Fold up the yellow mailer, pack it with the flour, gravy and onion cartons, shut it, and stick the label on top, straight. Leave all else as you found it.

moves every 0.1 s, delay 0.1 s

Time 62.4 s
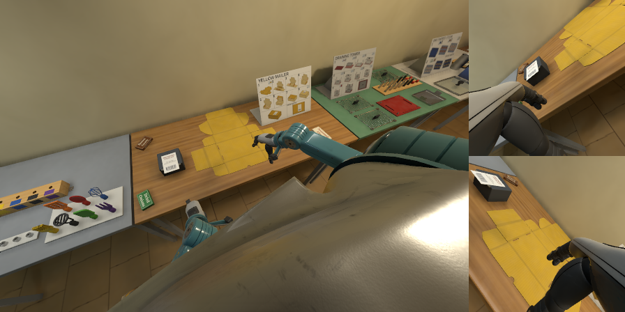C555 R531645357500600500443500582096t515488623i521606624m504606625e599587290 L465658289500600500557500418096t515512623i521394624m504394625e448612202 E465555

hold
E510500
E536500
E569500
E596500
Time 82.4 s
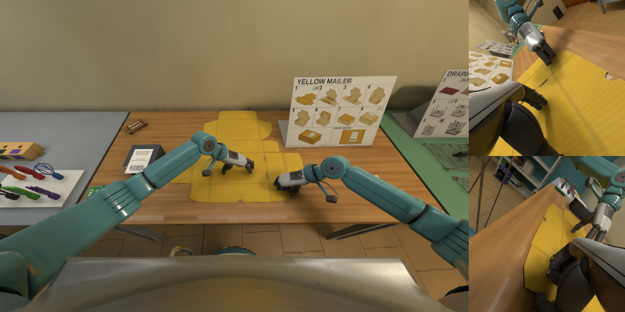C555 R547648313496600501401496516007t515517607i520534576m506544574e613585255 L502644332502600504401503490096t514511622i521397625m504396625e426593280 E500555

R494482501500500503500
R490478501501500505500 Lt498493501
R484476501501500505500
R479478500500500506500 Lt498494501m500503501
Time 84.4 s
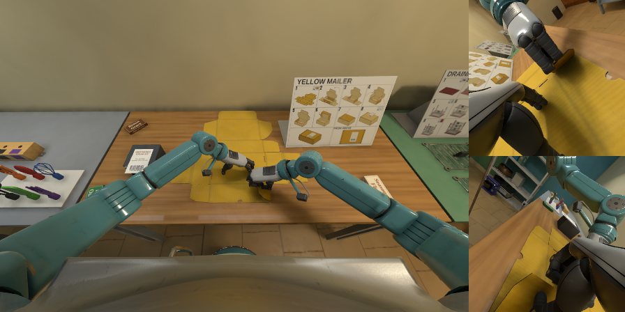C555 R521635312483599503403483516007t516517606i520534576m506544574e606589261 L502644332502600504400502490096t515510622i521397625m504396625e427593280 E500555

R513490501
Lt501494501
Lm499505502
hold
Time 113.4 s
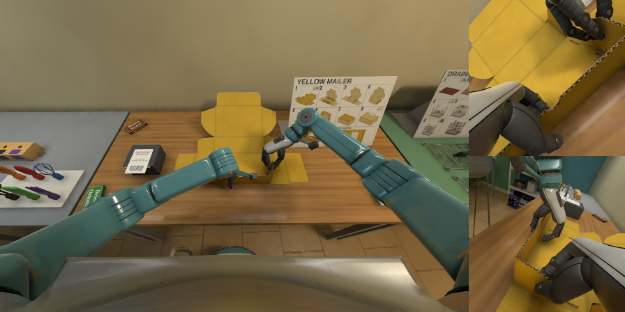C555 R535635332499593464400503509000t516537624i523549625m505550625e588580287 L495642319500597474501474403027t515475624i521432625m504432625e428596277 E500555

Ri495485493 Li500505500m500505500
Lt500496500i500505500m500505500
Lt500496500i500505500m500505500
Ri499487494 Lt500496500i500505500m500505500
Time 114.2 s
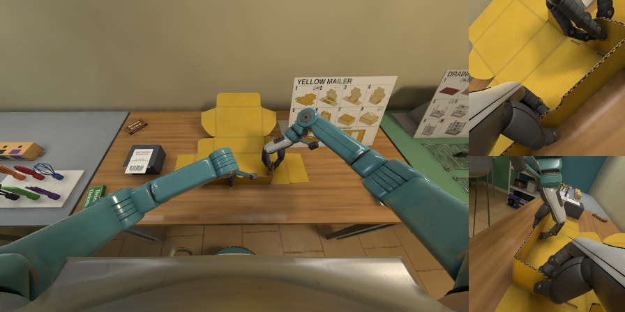C555 R535635332500593464400503509000t517537624i524549625m505550625e588580287 L495642319500597474501474403006t516466624i521445626m504445625e428596277 E500555

Ri495485493 Lt500497499i500502499m500501499
Ri499487494m500494496 Lt501486496i499507496m500503497
Lt502476491i499513493m500506496
L500501500t503470487i499518491m500508496
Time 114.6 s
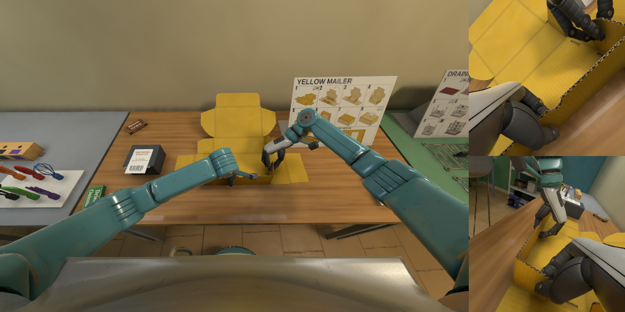C555 R536635332500593463400503509000t515537624i519550625m504550625e588580287 L495642319500597474501474403000t516463623i521448624m504448624e428596277 E500555

Rt503521492i502488496 L500502501t503473487
L500504501t503473487m501508496
L500505500
Ri500486494m501493496 L500507500t504472487
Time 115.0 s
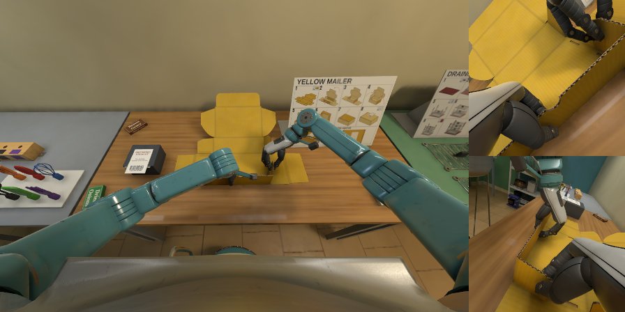C555 R536635332500593464400503509000t515538624i520550626m504551625e588580287 L495642319500597475501475403000t515462623i519450624m504449623e428596277 E500555

L500507500499500500500
hold
hold
L499504500
R501503499 L499501499
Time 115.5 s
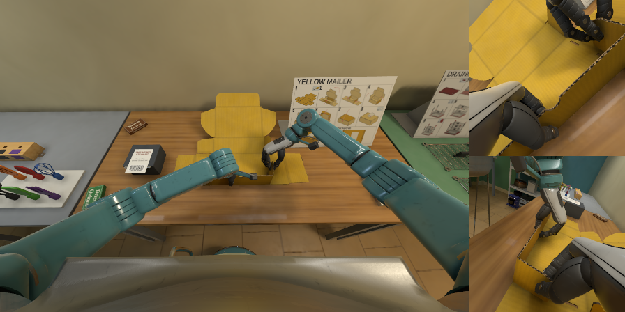C555 R536635332500593464400503509000t514538624i518550625m505550625e588580287 L495643319500597475500475403000t515462623i519450624m504450623e429596277 E500555

R500503497 L499501498
R498502494 L497501495
R496503490 L495501491e493500498
R495503488 L494502487e491501497
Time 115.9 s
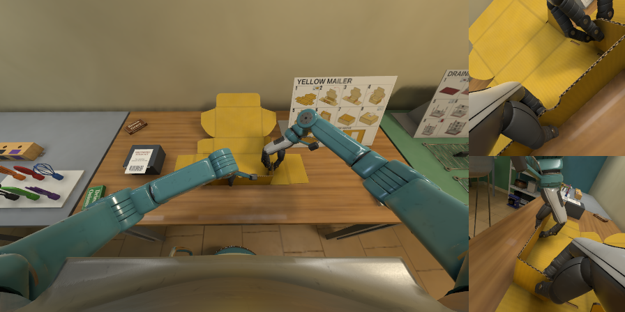C555 R535635330500593463400503509000t515537624i518550625m505550625e589581285 L494642318500597474500474403000t515462623i519449624m504449624e427596276 E500555

R494503485 L493502485
R493502484 L493502484
R494502484 L492502484
R494502486 L493501486
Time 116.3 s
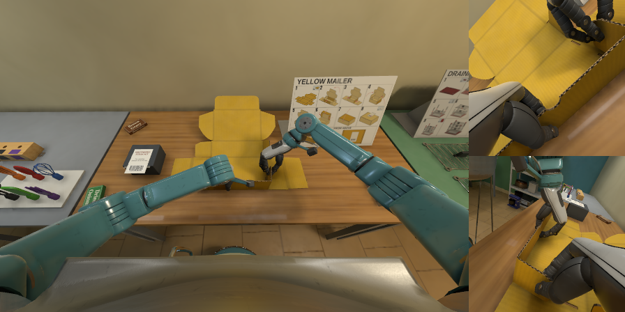C555 R532635325500593464400503509000t515537624i518550625m505550625e592582283 L492642313500597475500475403000t515462623i519449624m504449624e424597274 E500555

R495503489 L494501489
R497503493 L496502493
R499503496 L498504496
L499507498
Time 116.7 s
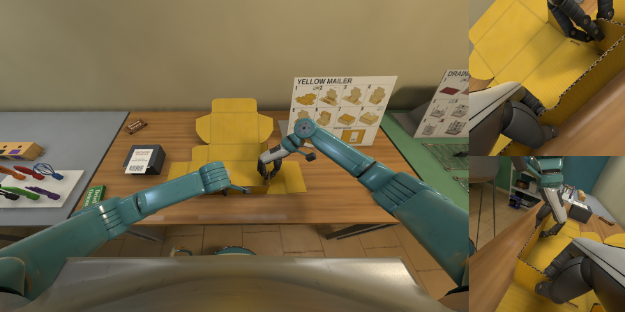C555 R530635321500593464400503509000t515538624i518550625m505550625e593583280 L490642308500597475500475403000t515462623i519449624m504449624e421598272 E500555

hold
hold
R500500500
hold
hold
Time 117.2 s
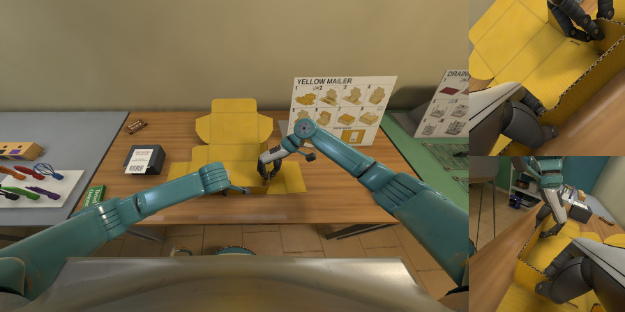C555 R530635321500593464400503509000t514537624i518550625m505550625e593583281 L490642308500597475500475403000t515462623i519450624m504449623e421598271 E500555

hold
Rt502518493m499495497
R500502500t501508498i501495498m500498499
R500503499t500499500i500501500m501500500
Rt500499500m500501500
R500503499t500499500i499502500m500502500
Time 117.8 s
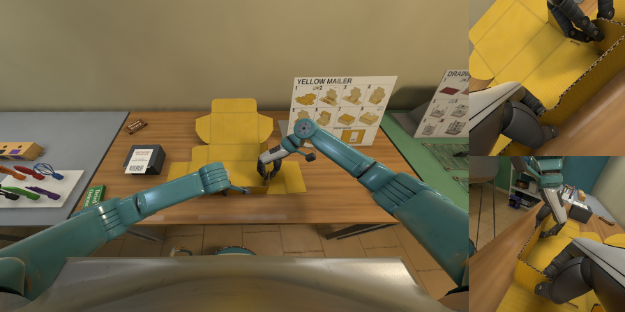C555 R530635321500593464400503509001t514535624i518551625m506551625e594584280 L490642308500597475500475403000t515462623i519450624m504449623e421598272 E500555

Rt500499500i499502500m500503500
R500501500t501496500i499505500m501505500
Rt501489500i500513500m500512501
Rt501486500i501516500m499517501 Lt503472487
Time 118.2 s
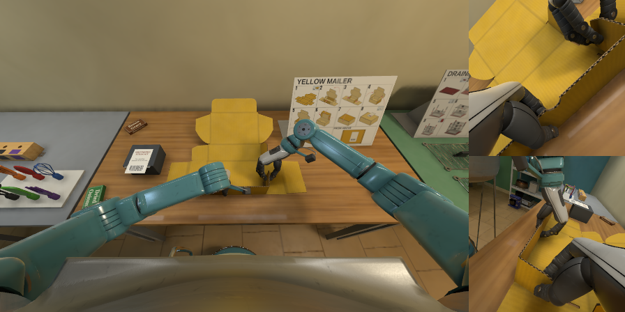C555 R530636320500593464400504509007t514533624i517554625m506555625e593584280 L490642308500597475500475403000t515462623i519450624m504449623e421598272 E500555

Rt500483500i503521501m499519501
Rt500486500i502517500m499512500
Rt500493500i503511500m500509500
hold
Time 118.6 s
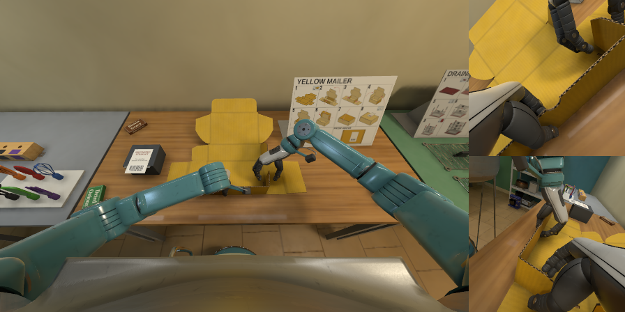C555 R530636320500593464400504509048t515514625i520578625m504576626e594584280 L490642308500597475500475403000t515462623i519450624m504449623e421598272 E500555

Rm500503500
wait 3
R500500500
R500499500
R501489500
R502476501
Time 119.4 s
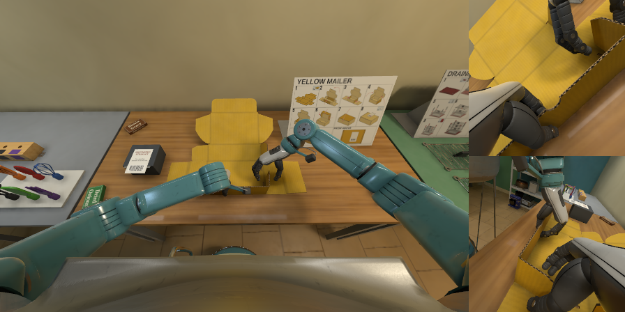C555 R530636320500593464400504509051t515514624i521579625m504579626e594584280 L490642308500597475500475403000t515462623i519450624m504449623e421598272 E500555

R507473502502505500500
R512477503504511499500
R516486502505516499500
R517493503506518499500
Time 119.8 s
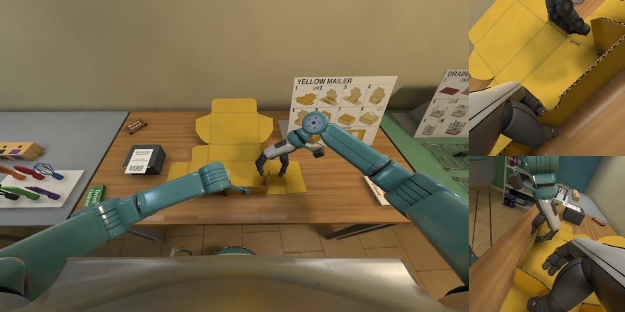C555 R533626321498594467402504517051t515514625i521579625m504579626e600581278 L490642308500597475500475403000t515462623i519450624m504449623e421598272 E500555

R517498502506519499500
R517499503506519499500
R517499503506518499500
R516499503506518499500
